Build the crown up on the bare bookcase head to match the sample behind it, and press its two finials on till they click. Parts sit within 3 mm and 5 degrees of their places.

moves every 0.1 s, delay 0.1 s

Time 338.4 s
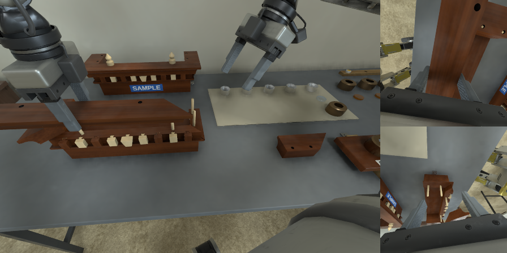C546 R525557343457588481541500409080e602518304 L445563316499600500493500600060e398517266 E476546

L527509510
R500500499 L516506506
L507504503
L502502501
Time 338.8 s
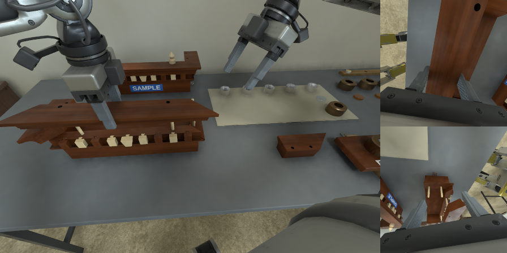C546 R526557343457588481541500409080e602518304 L456567320500600500493500600060e403518271 E476546

hold
hold
hold
L500499500
L500502500
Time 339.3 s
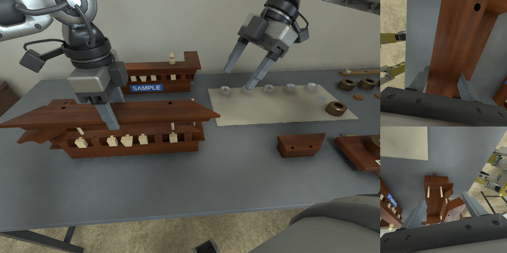C546 R526557343457588481541500409080e602518304 L456568320500600500493500600060e404518271 E476546

L500504500
L500504499
L500504499
L500504499
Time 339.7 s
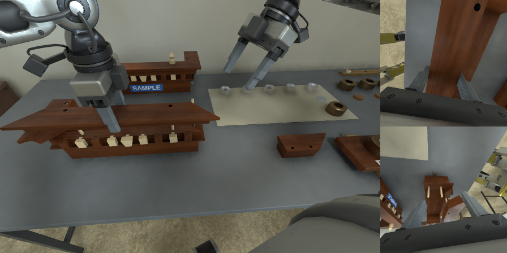C546 R526557343457588481541500409080e602518304 L456570320500600501493499600060e403519271 E476546

L500505499
L500505499
L500504499
L500504499
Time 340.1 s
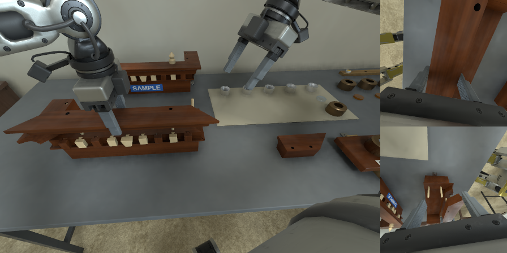C546 R526557343457588481541500409080e602518304 L456573320500600501493499600060e403520271 E476546

L500505499
L500505499
L500505499
L500505499
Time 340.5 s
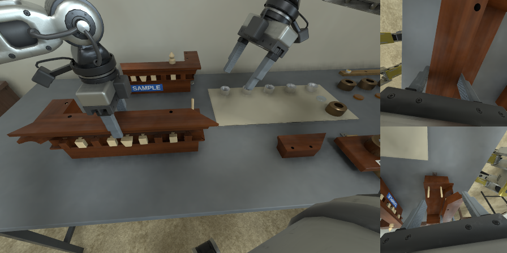C546 R526557343457588481541500409080e602518304 L456575320500600501493499600060e403522271 E476546

L500504499
L500504499
L500504499
L500505499
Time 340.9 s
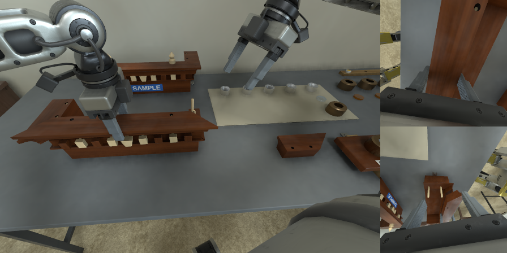C546 R526557343457588481541500409080e602518304 L456578320500600501493499600060e403523271 E476546

L500505499
L500505499
L500504499
L500505499
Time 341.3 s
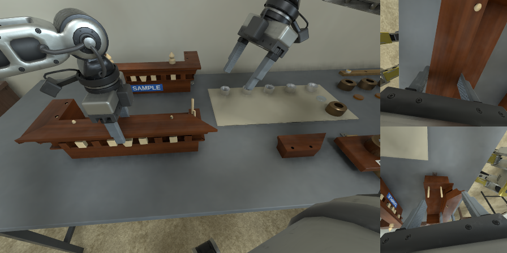C546 R526557343457588481541500409080e602518304 L456580320500600501493499600060e403524271 E476546

hold
L500501499
hold
hold
L500500499499500500512
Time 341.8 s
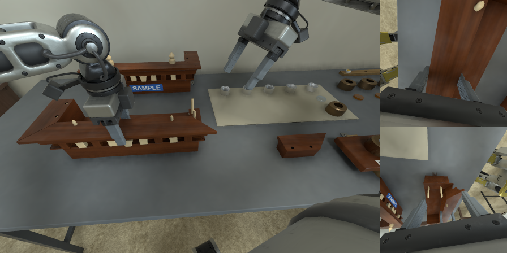C546 R526557343457588481541500409080e602518304 L456581320500600500493500600060e403525271 E476546

hold
hold
hold
L500499500
L500495500
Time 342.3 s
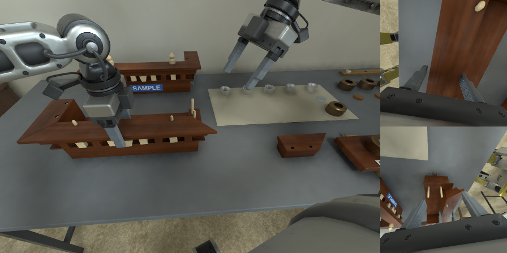C546 R526557343457588481541500409080e602518304 L456581320500600500493500600072e403525272 E476546

L499490500
L496483499
L490478496
L481478491
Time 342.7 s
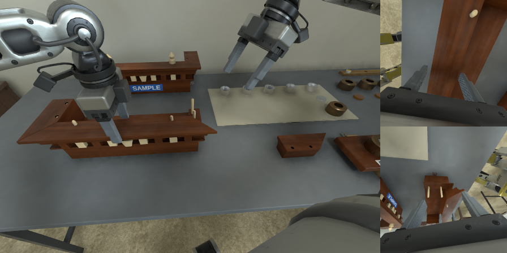C546 R526557343457588481541500409080e602518304 L454574319500600500493500600072e401521270 E476546

L472480488
L464483484
L460485482
L458486481500500500500
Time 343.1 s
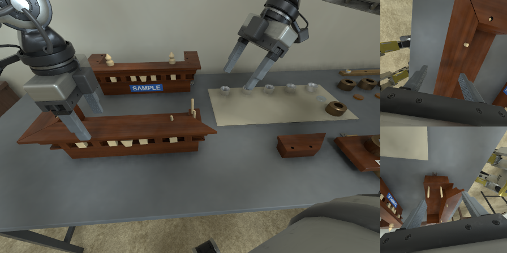C546 R526557343457588481541500409080e602518304 L439566313500600500493500600072e391519259 E476546

L459486482
L463487484
L468490486e486496475
L477493490
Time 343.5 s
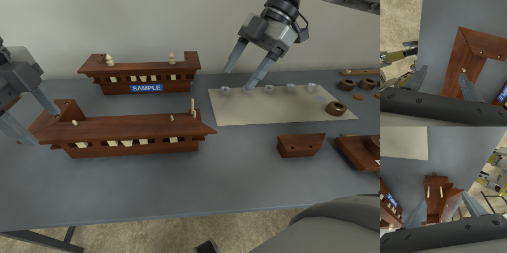C546 R526557343457588481541500409080e602518304 L422561305500600500493500600072e382518247 E476546

L487495494
L494498497
hold
hold
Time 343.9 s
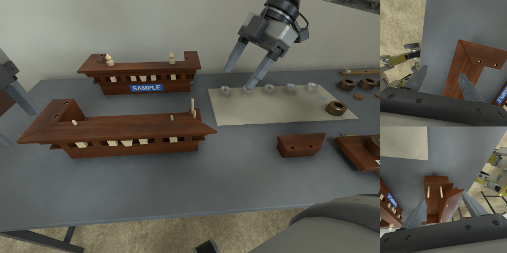C546 R526556343457588481541500409080e602518304 L419560304500600500493500600072e381517244 E476546

hold
B500500494
B500500479
R501500500 L501500501 B500500461
B500500449
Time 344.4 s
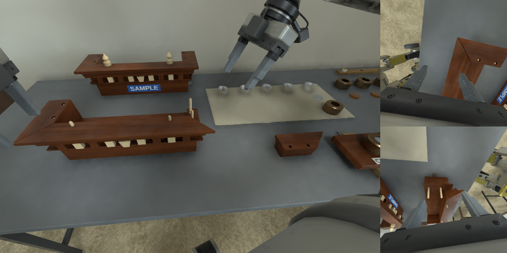C546 R526556343457588481541500409080e604518302 L419560304500600500493500600072e381517246 E476546

R502500500 B500500444
B500500448
R500500500 B500500461
L500500500 B500500479
